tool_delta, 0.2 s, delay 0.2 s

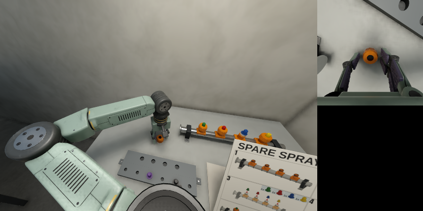R 9 505 327, 0 100 0, -97 0 -25, 56. Base. Camera 533, 0 65 76, 100 0 0

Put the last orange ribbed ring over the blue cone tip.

R499500500500500500474 B500500500
